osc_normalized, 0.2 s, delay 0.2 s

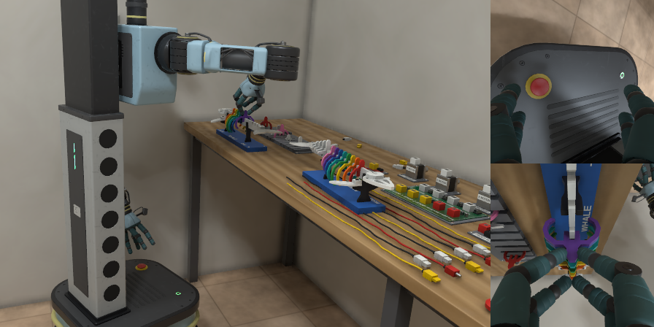R 419 -116 890, 18 55 -81, -94 33 2, 9, tips 18 -12 131, 19 13 131, -19 7 129, -19 -8 129. L 126 108 345, 19 -49 -85, -5 -87 49, 112, tips 19 66 131, 19 -66 131, -19 -66 131, -19 66 131. Base. Camera -764 -1355 1173, 67 69 -27, 73 -68 5

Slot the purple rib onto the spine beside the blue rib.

[0.000, -0.001, -0.012, 0.000, 0.000, 0.000, 1.00, 0.000, 0.000, 0.000, 0.000, 0.000, 0.000, 0.000, 0.000, 0.000, 0.000, 0.000, 0.000, 0.000, 0.000, 0.000, 0.000, 0.000, 0.000, -1.00, 0.000, 0.000, 0.000, 0.000, 0.000, 0.000, 0.000, 0.000, 0.000, 0.000, 0.000, 0.000, 0.000, 0.000, 0.000]
